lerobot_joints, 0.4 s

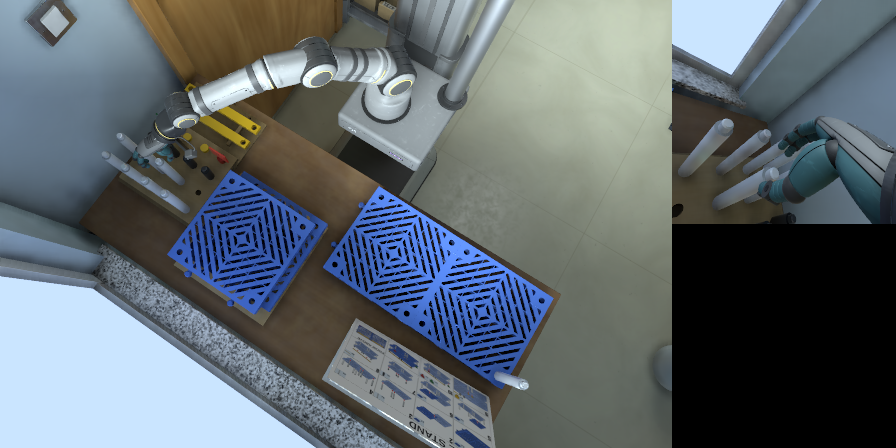R joints 35 46 0 51 -3 38 6, 596 -376 220, 11 -7 -99, 76 -63 13, 45, tips 13 11 104, 18 68 105, 4 68 106. Torso joints 504. Base. Camera 677 234 1264, -18 -13 -98, -55 83 -1
{"j1.pos": 35.3, "j2.pos": 46.4, "j3.pos": -0.5, "j4.pos": 51.4, "j5.pos": -3.1, "j6.pos": 37.7, "j7.pos": 6.0, "grip.pos": 56, "thumb_x.pos": 12.9, "thumb_y.pos": 10.6, "thumb_z.pos": 104.4, "index_x.pos": 17.8, "index_y.pos": 68.3, "index_z.pos": 105.1, "middle_x.pos": 3.6, "middle_y.pos": 68.4, "middle_z.pos": 105.6, "t1.pos": 503.8, "forward.pos": 0.0, "left.pos": 0.0, "turn_left.pos": 0.0}

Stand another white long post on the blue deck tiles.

{"j1.pos": 36.1, "j2.pos": 48.8, "j3.pos": -1.1, "j4.pos": 51.5, "j5.pos": -3.2, "j6.pos": 34.6, "j7.pos": 6.1, "grip.pos": 56, "thumb_x.pos": 12.9, "thumb_y.pos": 10.3, "thumb_z.pos": 104.5, "index_x.pos": 17.8, "index_y.pos": 68.1, "index_z.pos": 105.1, "middle_x.pos": 3.7, "middle_y.pos": 68.4, "middle_z.pos": 105.7, "t1.pos": 503.8, "forward.pos": 0.0, "left.pos": 0.0, "turn_left.pos": 0.0}
